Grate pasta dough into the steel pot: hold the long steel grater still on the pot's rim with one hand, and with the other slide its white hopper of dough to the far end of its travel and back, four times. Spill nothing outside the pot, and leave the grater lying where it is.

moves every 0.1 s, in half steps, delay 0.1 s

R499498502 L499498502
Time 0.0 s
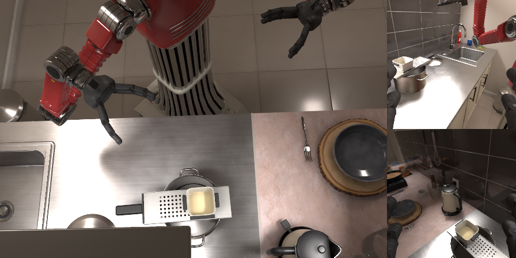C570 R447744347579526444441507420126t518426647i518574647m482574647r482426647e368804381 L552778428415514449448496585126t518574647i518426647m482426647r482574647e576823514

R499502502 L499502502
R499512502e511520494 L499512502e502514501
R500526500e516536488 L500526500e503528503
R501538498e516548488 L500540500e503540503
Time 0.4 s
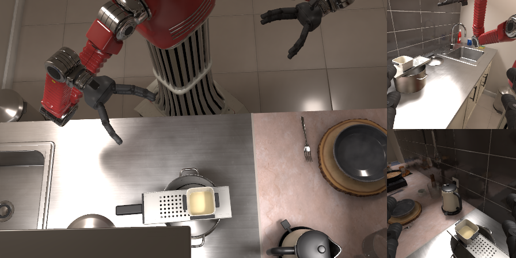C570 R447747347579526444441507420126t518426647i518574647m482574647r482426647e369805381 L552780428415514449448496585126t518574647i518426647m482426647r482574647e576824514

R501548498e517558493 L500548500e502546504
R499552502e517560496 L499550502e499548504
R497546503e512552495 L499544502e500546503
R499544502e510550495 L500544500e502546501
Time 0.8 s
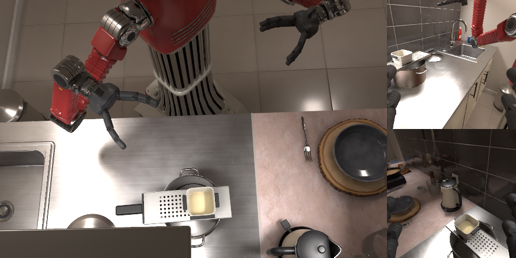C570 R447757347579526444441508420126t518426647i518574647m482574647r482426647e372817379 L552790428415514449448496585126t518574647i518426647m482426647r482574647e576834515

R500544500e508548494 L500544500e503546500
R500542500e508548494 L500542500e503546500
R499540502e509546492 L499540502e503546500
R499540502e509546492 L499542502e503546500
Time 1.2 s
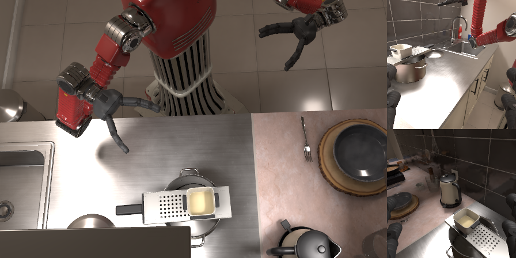C570 R447767347579526444441507420126t518426647i518574647m482574647r482426647e374827378 L552800427415514449448496585126t518574647i518426647m482426647r482574647e577843515

R499542502e508548494 L499542502e503546500
R499540502e508544494 L499540502e503544500
R499540502e509544492 L499538502e504544498
R499532502e508536488 L499530502e507542495
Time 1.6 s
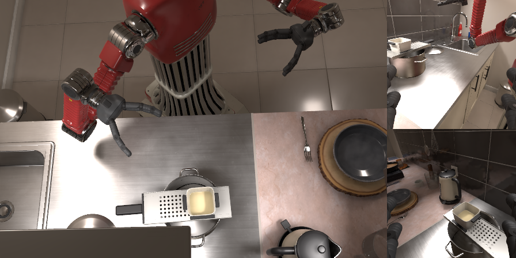C570 R447775347579526444441507420126t518426647i518574647m482574647r482426647e376837377 L552808427415514449448496585126t518574647i518426647m482426647r482574647e577853515

R499518502e506522487 L499518502e507530495
hold
hold
hold
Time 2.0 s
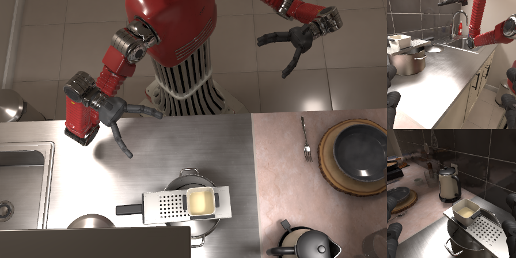C570 R447779347579526444441507420126t518426647i518574647m482574647r482426647e377842374 L552812428415514449448496585126t518574647i518426647m482426647r482574647e579859514

hold
hold
Rt500499500i500501500m500501500r500499500
Rt500494497i500507497m500507497r500493497
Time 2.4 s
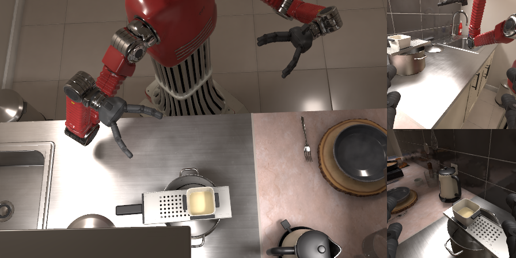C570 R447779347579526444441507420126t518426647i518574647m482574647r482426647e377842374 L552813428415514449448496585126t518574647i518426647m482426647r482574647e579859514

Rt500484490i500516491m500516491r500484491
Rt500478484i500523485m500523485r500477485
Rt500479484i500522485m500522485r500478485
Rt500488489
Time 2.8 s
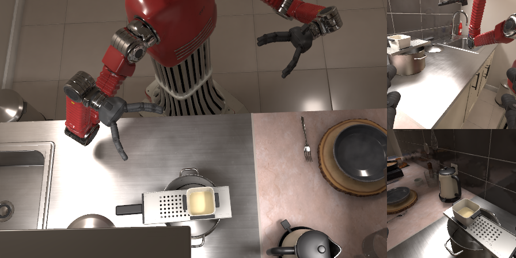C570 R447779347579526444441507420126t518407634i518592637m482592637r482408637e377842374 L552813428415514449448496585126t518574647i518426647m482426647r482574647e579859514

R499498502t500495495
hold
Ri500501499m500501499r500499499
Le505496507
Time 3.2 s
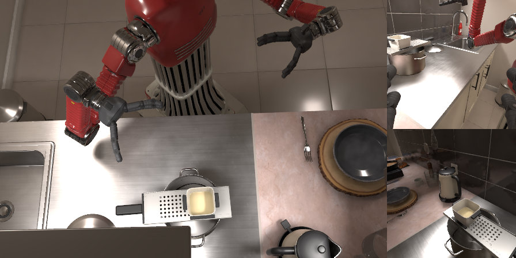C570 R447779347579526444441507420126t518399627i518602629m482602629r482398629e377842374 L552813428415514449448496585126t518574647i518426647m482426647r482574647e579859514

Le519482524
Le531466540
Le534458546
Le531456543
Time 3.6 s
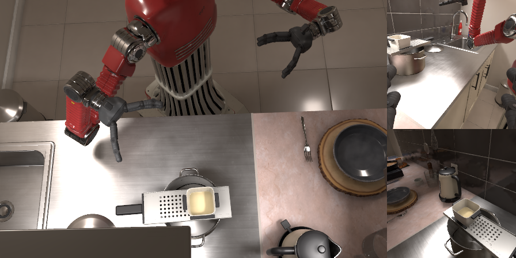C570 R447779347579526444441507420126t518399627i518602629m482602629r482398629e377842374 L552813428415514449448496585126t518574647i518426647m482426647r482574647e582855519

Le530452542
Le528452538
Le525450535
Le522452530
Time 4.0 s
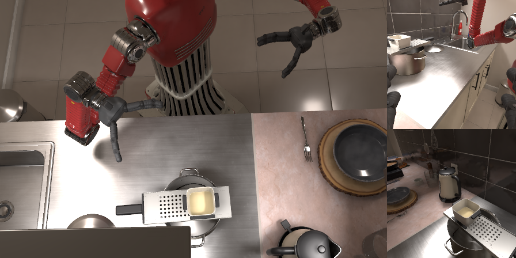C570 R447779347579526444441507420126t518399627i518602629m482602629r482398629e377842374 L552813428415514449448496585126t518574647i518426647m482426647r482574647e588845527

Le520452528
R503500500t500503502i500497502m500497502r500503502 L498500496502498501500t500497500i500503500m500503500r500497500e514466517
R508504497503504503500t500506505i500493504m500493504r500507504 L492504482505494507500t500494500i500506500m500506500r500494500e503492500
R516510490506510505500t500509508i500490506m500490506r500510506 L483510464509490514500t500491500i500509500m500509500r500491500
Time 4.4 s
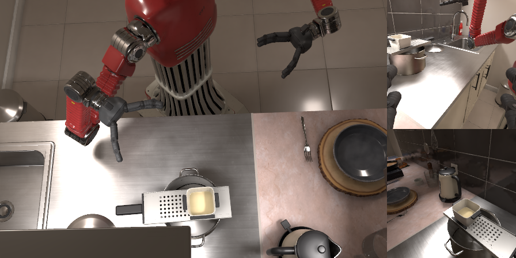C570 R448780347579526444441508420126t518401628i518600630m482600630r482400630e377842374 L552813427416514448447495584126t518572647i518428647m482428647r482572647e592836533

R527516484509514505500t500511509i500489507m500489507r500511507 L474518448516486522500t500490500i500510500m500510500r500490500
R536520481510516506500t500511509i500489508m500489508r500511508 L470522434519482527500t500491500i500510500m500510500r500490500
R536522481512518508500t500502501i500497501m500497501r500503501 L470524431520480528500t500493500i500511500m500511500r500489500
R536520481512518508500t500513507i500480509m500480509r500520509 L470524431519480527500t500495500i500511500m500511500r500489500
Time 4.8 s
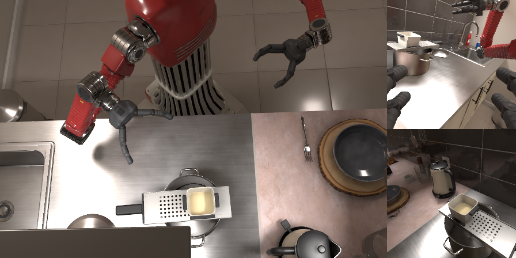C570 R454784343571534439432510427126t518413639i518588638m482588638r482412638e375837374 L547817415420507440441477577104t518560647i518440647m482440647r482560647e591840528

R537520482512518508500t500502501i500496502m500496502r500504502 L468522430519480527500t500495500i500511500m500511500r500489500
R536522481512516508500t500502502i500499502m500499502r500501502 L470522431519480527500t500494500i500511500m500511500r500489500
R535522478511516509500t500507503i500490504m500490504r500510504 L470522428520480528500t500493500i500511500m500511500r500489500e493508465
R534522479511518509500t500498499i500503499m500503499r500497499 L468524430520480528500t500492500i500511500m500511500r500489500e495502464
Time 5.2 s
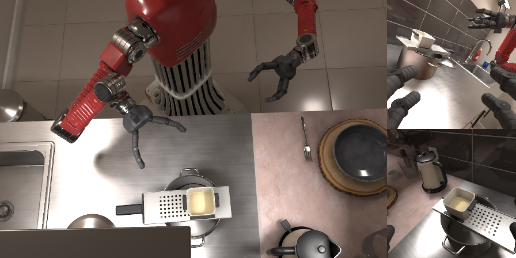C570 R461789339561543433423511437126t518417641i518582642m482582642r482418642e371825372 L541822400428500431438454564083t518553647i518454647m482454647r482546647e589844520

R534522479512518508500t500498500i500503499m500503499r500497499 L468522430520480528500t500491500i500512500m500512500r500488500e496498459
R534522479512518508500t500496498 L470522431520478528500t500491500i500512500m500512500r500488500
R534524479512516508500i500502499m500502499r500498499 L470522431520478528500t500491500i500512500m500512500r500488500
R534524479512516508500 L470520431519480527500t500491500i500505500m500505500r500495500
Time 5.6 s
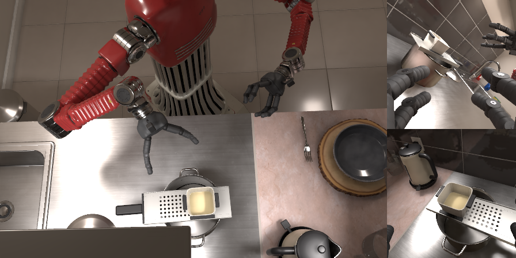C570 R468795334548553430415511449126t518417642i518583642m482583642r482417642e369806370 L535827384439497421442433547058t518542647i518468647m482468647r482532647e588844511

R532524478512518508500 L468520427519480527500t500490500i500505500m500505500r500495500
R531522477512518508500 L468520427520480528500t500490500
R531524477512516508500 L470520428520480528500t500495500
R528522480512514508500 L474518435519480524500t500498500
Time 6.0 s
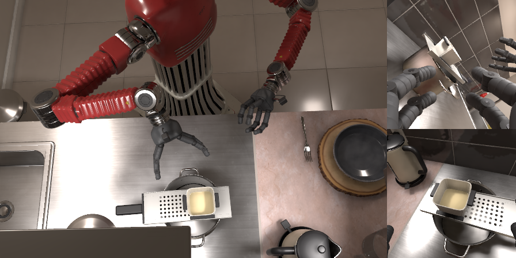C570 R475801329536561430408509461126t518417641i518582642m482582642r482418642e372782371 L529832369451497413453417530040t518530647i518474647m482474647r482526647e587837499

R524520481509512505500 L478516443517484520500t500497500
R520514486507510504500e540480482 L484512454514486517500
R518514489506510505500e540518466 L482512460512488516500
R517514486506510505500e541536459 L480510459514488515500
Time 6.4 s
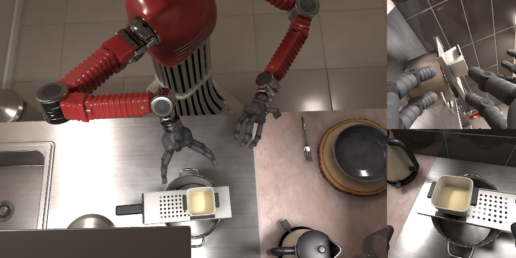C570 R480805325527567431405507470126t518417641i518583642m482583642r482417642e381770370 L525836357461500408464408515037t518527647i518474647m482474647r482526647e586826486

R514516483507510504500e537546461 L481512457514488515500
R514514483507510504500e537544463 L481506457512488516500
R513518485507510504500e539542468 L480510456512488516500
R516520482506512505500e543540469 L480510450513486519500
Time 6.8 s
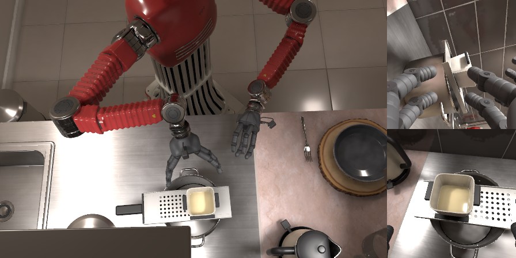C570 R483809322519572433403505478126t518417641i518583642m482583642r482417642e390778361 L522839348469504405474404504036t518526647i518474647m482474647r482526647e581820475

R516524479508514507500e548540470 L478512443516484522500
R514526478510514506500e546538474 L477512441517484523500e451492447
R513524479509512505500e541532480 L479510445516486522500e451498452
R507518485506510505500e530520487 L483508456512488516500e459496462
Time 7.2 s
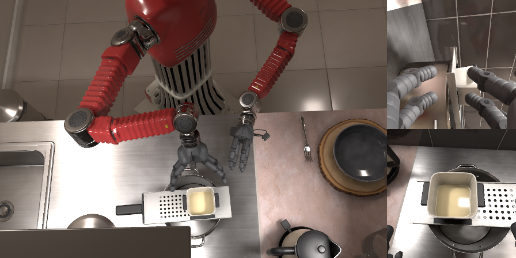C570 R487815317509577437401502488126t518417641i518583642m482583642r482417642e400785356 L518842336477510403490401492036t518526647i518474647m482474647r482526647e572817464

R502512489505508504500e519510493 L489502470509490511500e468488470
R500504494 L495498485
hold
hold
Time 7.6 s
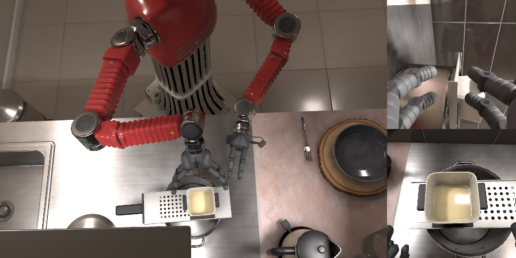C570 R487817315505579439400500492126t518417641i518583642m482583642r482417642e404788354 L517843330482514403497401486036t518526647i518474647m482474647r482526647e566816458

hold
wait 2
R497496503 L497496503
R497494503 L497494503
hold
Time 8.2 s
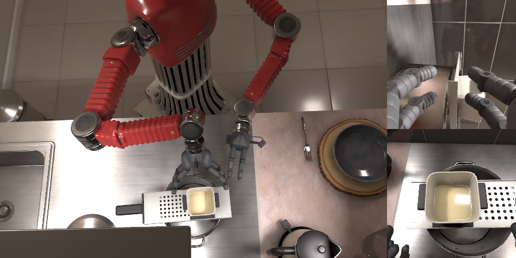C570 R487817315505579439400500492126t518417641i518583642m482583642r482417642e404788354 L517843330482514403497401486036t518526647i518474647m482474647r482526647e566816458

hold
hold
R499510492t500503503i500497502m500497502r500503502 L495498485
R500524482t500505504i500495503m500495503r500505503 L491498468
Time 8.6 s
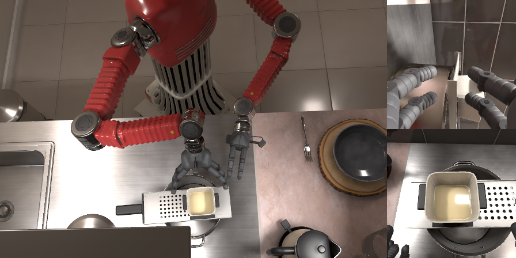C570 R487817315505579439400500492126t518417641i518583642m482583642r482417642e404788354 L517843330482514403497401486036t518526647i518474647m482474647r482526647e566815458

R498534472t500505503e496498502 L484498454
R499536467t500505503i500495503m500495503r500505503e496496502 L485498450499500502500
R499534470t500502501i500496502m500496502r500504502e499494502 L487498451
R500532473t500499499i500499500m500499500r500501500e499494502 L490500457
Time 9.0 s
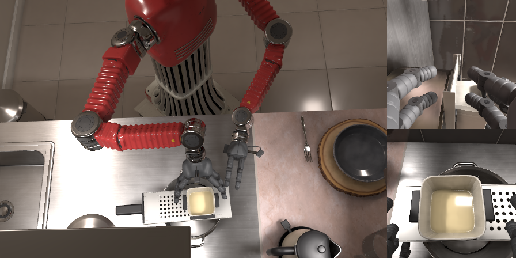C570 R488825309505579439400500492126t518423646i518577645m482577645r482423645e404788354 L514843320482514403498401487036t518526647i518474647m482474647r482526647e558817452

R499522480t500501500i500499500m500499500r500501500e499494502 L492502467
R499514489t500503501i500493503m500493503r500507503 L494500479
R501506496t500501501i500501500m500501500r500499500 L497498492
Ri500501500m500501500r500499500
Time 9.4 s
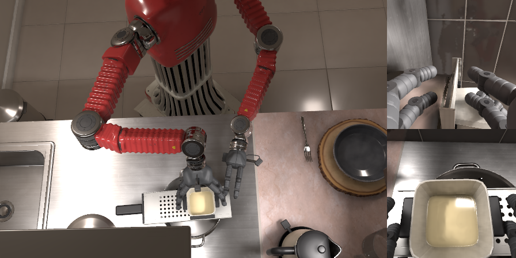C570 R488830305505579439400500492126t518425646i518573647m482573647r482427647e404787354 L513843314481514403498401487036t518526647i518474647m482474647r482526647e549819448

R499498502
Rt500503501i500497501m500497501r500503501 Lt500497500i500502500m500502500r500498500
Rt500506501i500493501m500493501r500507501 Lt500494500i500506500m500506500r500494500
Rt500509500i500490500m500490500r500510500
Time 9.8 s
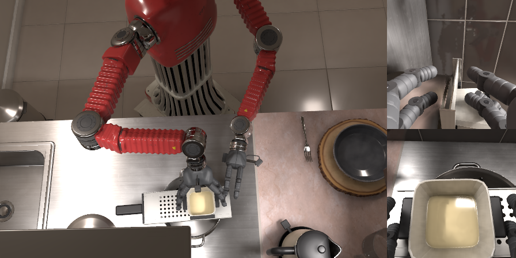C570 R488830305505579439400500492126t518426646i518573646m482573646r482427646e404788354 L513844314482514403498401487034t518524647i518475647m482475647r482525647e549820448

Rt500510500i500489500m500489500r500511500 Lt500494500i500506500m500506500r500494500
R499496502t500504501i500500501m500500501r500500501 Lt500494500i500506500m500506500r500494500
Rt500501502i500494503m500496503r500504503 Lt500494500i500506500m500506500r500494500
Rt500506503i500486504m500488504r500512504 L499496502t500494500i500506500m500506500r500494500
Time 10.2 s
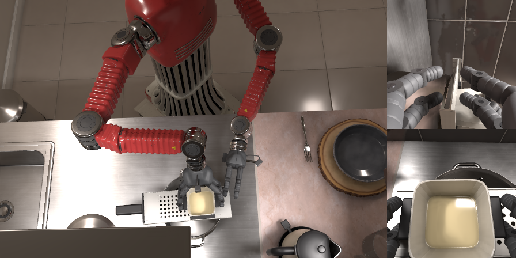C570 R488830305505579439400500492118t518433647i518568647m482567647r482433647e404788354 L513844314482514403498401487018t518517647i518483647m482483647r482517647e549820448

Rt500509503i500482504m500481504r500519504 Lt500494500i500506500m500506500r500494500
Rm500484503r500517503 Lt500494500i500506500m500506500r500494500
Rm500486503 Lt500494500i500506500m500506500r500494500
Lt500494500i500506500m500506500r500494500
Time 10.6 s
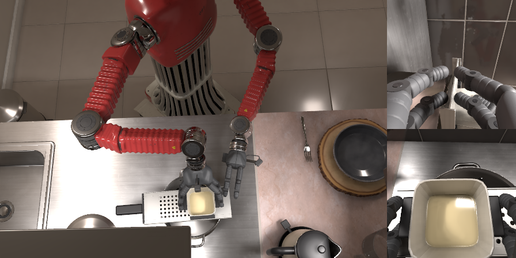C570 R488830305505579439400500492115t518434648i518565648m482563648r482436648e404788354 L513844314482514403498401487004t518509647i518489647m482489647r482511647e549820448

Rr500515503 Lt500499499i500502499m500502499r500498499
Lt500497498i500506497m500506497r500493497
Lt500493496i500511494m500510494r500488494
Lt500489495i500515492m500515492r500483491
Lt500496498i500506497m500505497r500492496
L499498502t500499499i500503499m500502499r500495498
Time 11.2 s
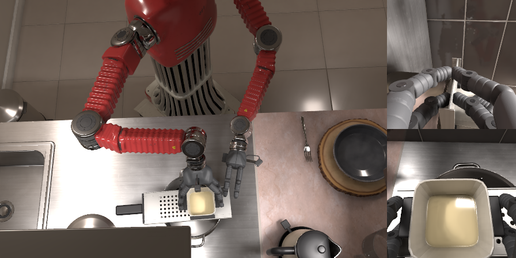C570 R488830305505579438400500492115t518434648i518565648m482563648r482436648e404787354 L513843314482513403498401487000t518505646i518494646m482494645r482508646e549820448

R494498500 Li500502499
R472498499e474494509 Lt500499499r500495498
R442498497e446490519
R403496493e413498533
R382498493e395522541
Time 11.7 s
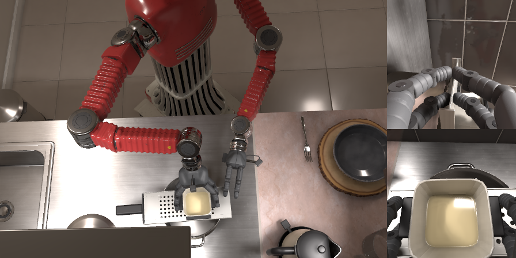C570 R484830305505579438400500492115t519434648i518565648m482563648r482436648e398786356 L513843314482513403498401487000t518507646i518493646m482494646r482509647e549820448

R390498495
R423498497
R484498500
R546498503 Lt500498499
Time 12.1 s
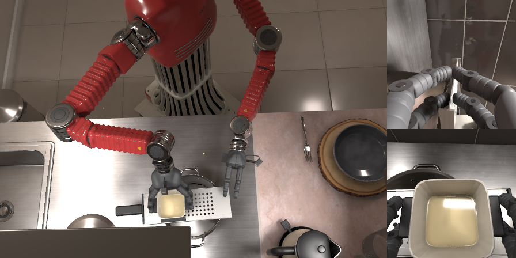C570 R462830303505579438400500492115t518434648i518565648m482563648r482436648e381792363 L513843314482513403498401487000t518507646i518493646m482494646r482509647e549820448

R601498506 Lt500497499i500503499
R628498508e616462455
R618498507e608498459
R583498506e577526469
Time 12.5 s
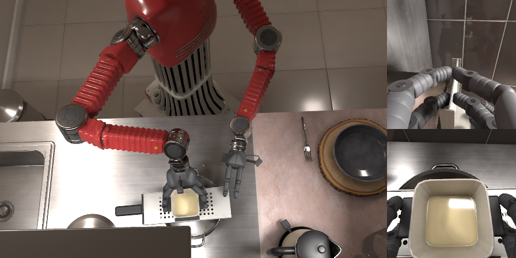C570 R478830304505579438400500492115t518434648i518565648m482563648r482436648e395785357 L513843314482513403498401487000t518506646i518493646m482494646r482509647e549820448

R511498502e515518492
R453498499t500512501i500481502m500483502r500518502e457502513
R396496494e407496533
R369498492e387514545
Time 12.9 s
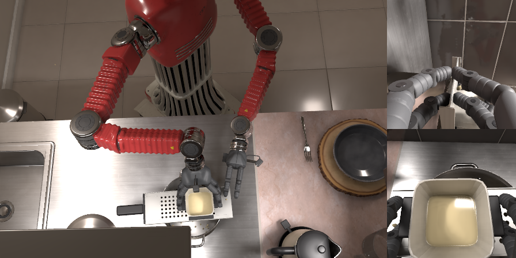C570 R484830305505579438400500492115t519434648i518565648m482563648r482436648e400788355 L513844314482513403498401487000t518506646i518493646m482494645r482509647e549820448

R381498494
R418498497
R483498501
R544496504
